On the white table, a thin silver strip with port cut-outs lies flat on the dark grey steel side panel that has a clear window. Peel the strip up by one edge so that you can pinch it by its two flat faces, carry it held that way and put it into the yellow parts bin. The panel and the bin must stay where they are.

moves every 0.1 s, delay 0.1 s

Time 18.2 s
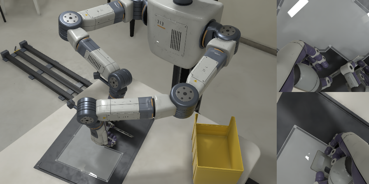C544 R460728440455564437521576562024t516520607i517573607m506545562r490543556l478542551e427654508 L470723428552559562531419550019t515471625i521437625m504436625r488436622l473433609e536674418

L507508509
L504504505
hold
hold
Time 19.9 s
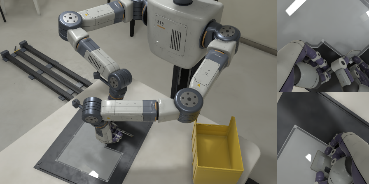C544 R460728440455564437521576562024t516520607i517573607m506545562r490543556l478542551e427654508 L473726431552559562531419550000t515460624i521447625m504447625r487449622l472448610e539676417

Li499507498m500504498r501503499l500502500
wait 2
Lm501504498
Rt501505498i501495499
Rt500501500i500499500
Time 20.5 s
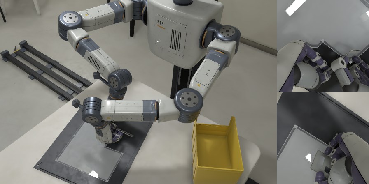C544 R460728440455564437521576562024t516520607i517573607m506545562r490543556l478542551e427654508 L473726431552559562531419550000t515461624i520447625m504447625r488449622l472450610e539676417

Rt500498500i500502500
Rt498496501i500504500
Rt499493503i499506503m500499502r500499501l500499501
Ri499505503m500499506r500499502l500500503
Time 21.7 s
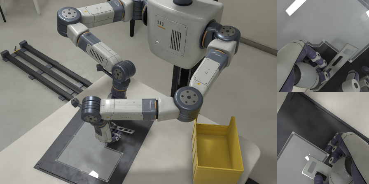C544 R464719448457564436517575564035t515513610i515582611m506544574r490540566l478539559e425648512 L472721430552559562531419550000t515460624i520446626m504448625r488450621l472450610e538671417

R486473519505486505500 L494461493500501500500e494469501
R482476516506485506500 L496457494499502501500e496467500
R481476515505484506500i500499499 L498454495499503501500
R481477515505484506500 L501452495499504501500e499462502
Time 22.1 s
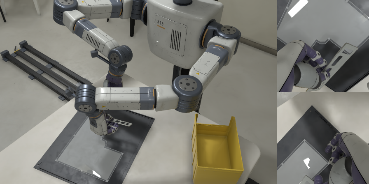C544 R458708455466565432497571570034t515513610i515581611m506544574r490540566l478539559e421640521 L470704427552560561533420550000t516459624i521446625m504447625r488450622l472450610e536658417

R480477514505485505500 L501449496500504501500e499458504
R482479513505486505500 L501447496499504501500e500460506
R485482512505488505500 L502447497499504501500e499460509
R489487509504491504500 L502446497499504502500e499462511
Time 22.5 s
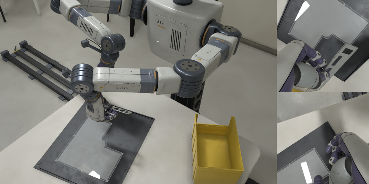C544 R451700461475568431477565572034t515513610i515580610m506544574r490540566l478539559e418635532 L471683425555561557537421549000t516459624i521446625m504447625r488450622l472450610e535642419

R492491506502494502500 L503444497499504502500r500503499e498463513
R496495503501497501500 L502446497499505501500e496468517
L502451497499504501500e494470518
L502459498500503501500e494472519
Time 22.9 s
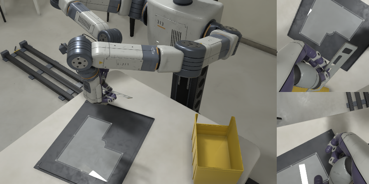C544 R449697463478569431472563572034t515513610i515580610m506544574r490540566l478539559e417634536 L472661424556564552542423548000t516459624i521446625m504448625r487451622l472450610e534628425

L502469498500503501500e496475518
L501483499e497485511
hold
hold
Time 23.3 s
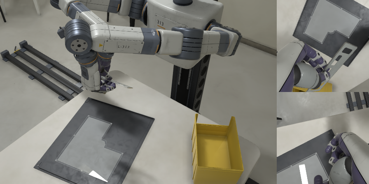C544 R449697463478569431472563572034t515513610i515580610m506544574r490540566l478539559e417633536 L472652424557564551544424547000t516459624i521446625m504448625r487451622l472450610e533621430

R500501499
hold
hold
L510500498499502501500
L525500495498506502500
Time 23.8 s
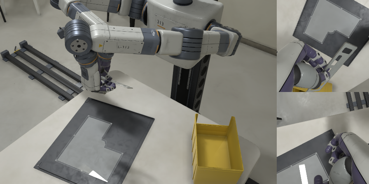C544 R449697462478569431472563572034t515513610i515580610m506544574r490540566l478539559e417634535 L472652423557564551544424547000t516459624i521446625m504448625r487451622l472450610e535621429

L541499491497510504500e551486475
L550498489497513505500e561481479
L554499489497514506500e564485481
L554499489497514506500e563493482
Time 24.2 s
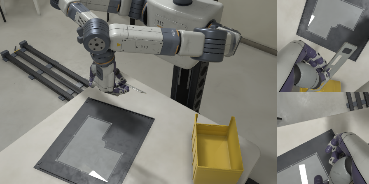C544 R449697462478569431472563572034t515513610i515580610m506544574r490540566l478539559e417634536 L490652419560570539555428542000t516459624i521446625m504448625r487451622l472450610e558614420

L554502488496514505500e562500484
L554504488496514505500e561505487
L554508489497514505500e561510490
L554512489497514505500e560515493
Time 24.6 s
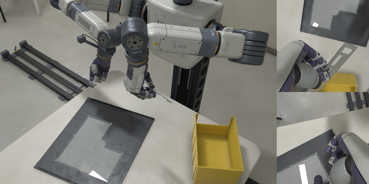C544 R449697462478569431472563572034t515513610i515580610m506544574r490540566l478539559e417634536 L512654414561576523569435533000t516459624i521446625m504448625r487451622l472450610e584616414

L552516489497513505500e558519496
L550519489497513505500
L550522489497513505500
L548525490497513504500
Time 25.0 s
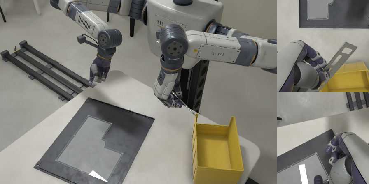C544 R449697462478569431472563572034t515513610i515580610m506544574r490540566l478539559e417634536 L533661409558581508579442522000t516459624i521446625m504448625r487451622l472450610e608626413

L547528491497512504500
L546530490497511504500
L545531490497511504500
L545532491497512504500
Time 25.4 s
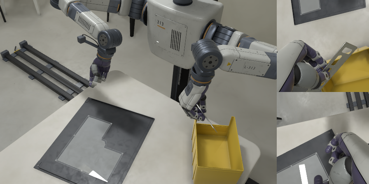C544 R449697462478569431472563572034t515513610i515580610m506544574r490540566l478539559e417634536 L552673404553585495585448511000t516459624i521446625m504448625r487451622l472450610e628641418

L544531491497511504500
L541528492497510504500
L534523493498509503500
L525517495499507502500
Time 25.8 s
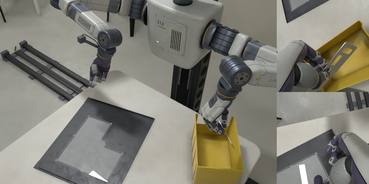C544 R449697462478569431472563572034t515513610i515580610m506544574r490540566l478539559e417634536 L570685400546587483589454499000t516459624i521446625m504448625r487451622l472450610e644655429

L514510497499504501500
hold
L500500500500500500500
Lt500488496i499509497r501503499
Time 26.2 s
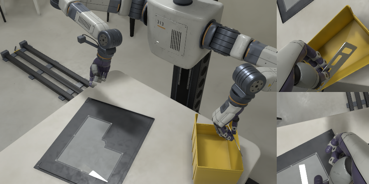C544 R449697462478569431472563572034t515513610i515580610m506544574r490540566l478539559e417634535 L575689399543588480589455495000t516459624i521446625m504448625r487451622l472450610e647658432

hold
L496504498499500502500
L489509497498500505500
L489521497498500505500
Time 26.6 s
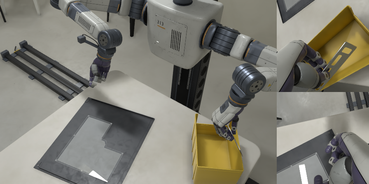C544 R449697462478569431472563572034t515513610i515580610m506544574r490540566l478539559e417634535 L574690399542588480590456496000t516460624i521446625m504448625r488452622l472450610e647658432

L493535498
L498546499499500501500
L499549500
L500549500
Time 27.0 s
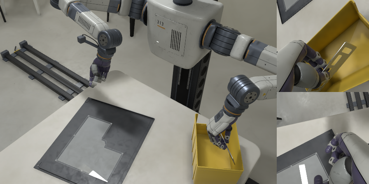C544 R449697462478569431472563572034t515513610i515580610m506544574r490540566l478539559e417634535 L571705398539589478591459497000t516460624i521446625m504448625r488452622l472450610e649661434

L500546500
L500537500
L500528501
L500519500
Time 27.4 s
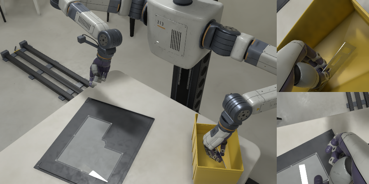C544 R449697462478569431472563572034t515513610i515580610m506544574r490540566l478539559e417634535 L571722398539589478591459497000t516460624i521446625m504448625r488452622l472450610e649661434

L500514500
L500509500
hold
hold
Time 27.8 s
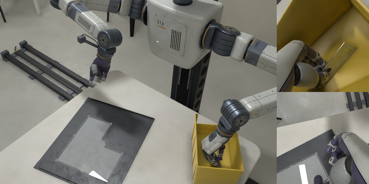C544 R449697463478569431472563572034t515513610i515580610m506544574r490540566l478539559e417634535 L570727398538589477592460497000t515460624i521447625m504448625r488451622l472450610e649661434

hold
L500500499500500500500
hold
L501501500
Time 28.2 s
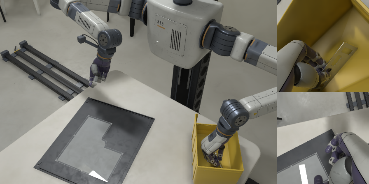C544 R449697462478569431472563572034t515513610i515580610m506544574r490540566l478539559e417634535 L570726398538589477591460496000t515460624i521446625m504448625r488451622l472450610e649661433

L501501500
hold
hold
L500500500
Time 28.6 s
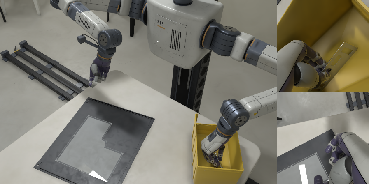C544 R449697462478569431472563572034t515513610i515580610m506544574r490540566l478539559e417634535 L570726398538589477592460497000t515460624i521446625m504448625r488451622l472450610e649661434

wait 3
Lt500490497i500506498m500502499
Lt500497499i500502499m500501500r500501500
Lt500501500i500499500m500499500r500499500l500499500
Lt500503500i500497500m500497500r500496500l500496500
Lt500505500i500495500m500495500r500493501l500495500
Lt500510500i500490500m500489500r501490500l500487500
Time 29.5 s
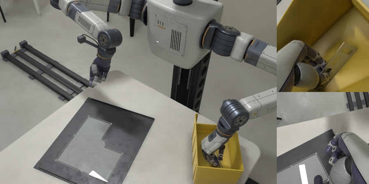C544 R449697462478569431472563572034t515513610i515580610m506544574r490540566l478539559e417634535 L570726398538590477592460497004t515463625i521443625m504445625r488447623l472447610e649661434

Lt500507500i500493500m500491500
Lr500492499
Ll501495500
hold
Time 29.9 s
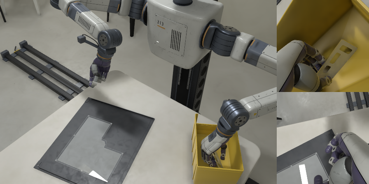C544 R449697462478569431472563572034t515513610i515580610m506544574r490540566l478539559e417634535 L570726398538590477592460497019t515470625i521436625m504436625r488437622l472436610e649661434

L500499500
L500495501
L500489502
L499480502
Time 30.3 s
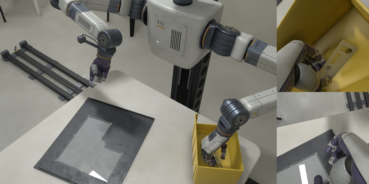C544 R449697462478569431472563572034t515513610i515580610m506544574r490540566l478539559e417634535 L570724398538590477592460497019t515470625i521436625m504436625r488435622l473434610e649661434

L499471501501500500500
L500460499
L502451498
L502446499
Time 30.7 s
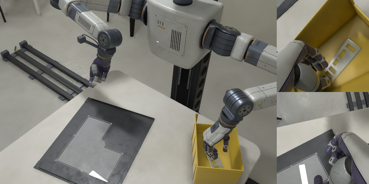C544 R449697462478569431472563572034t515513610i515580610m506544574r490540566l478539559e417634535 L570709398538590478592460496019t515470625i521436625m504436625r488435622l473434610e649660434

L502445499
L501447499
L500452499
L500462499
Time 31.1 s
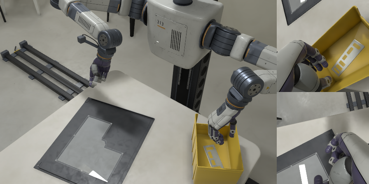C544 R449697462478569431472563572034t515513610i515580610m506544574r490540566l478539559e417634535 L571687398538590478592460496019t515470625i521436625m504436625r488435622l473434610e647658431

L500473500
L500486500
hold
L500500499
